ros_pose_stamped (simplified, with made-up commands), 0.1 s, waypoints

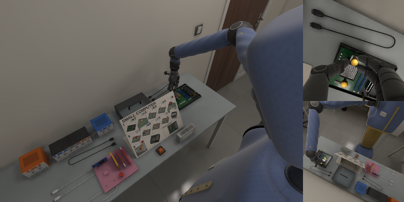R 818 -596 80, 0 0 -100, 26 -97 0, 23, tips 0 -24 177, 15 22 178, -15 22 178. Base. Camera 135 196 1065, 52 -42 -74, -65 -76 -3
pose: {position: {x: 0.8176, y: -0.5961, z: 0.0797}, orientation: {x: -0.991, y: -0.131, z: 0.001, w: 0.001}}
gripper: {position: 0.0231}
thumb: {thumb_x: 0.0000, thumb_y: -0.0238, thumb_z: 0.1770}
index: {index_x: 0.0152, index_y: 0.0220, index_z: 0.1782}
middle: {middle_x: -0.0152, middle_y: 0.0216, middle_z: 0.1783}
base: {forward: 0.0000, left: 0.0000, turn_left: 0.000}

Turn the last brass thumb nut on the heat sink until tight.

pose: {position: {x: 0.8176, y: -0.5961, z: 0.0804}, orientation: {x: -0.991, y: -0.132, z: 0.000, w: 0.002}}
gripper: {position: 0.0235}
thumb: {thumb_x: 0.0000, thumb_y: -0.0239, thumb_z: 0.1770}
index: {index_x: 0.0152, index_y: 0.0217, index_z: 0.1782}
middle: {middle_x: -0.0152, middle_y: 0.0215, middle_z: 0.1784}
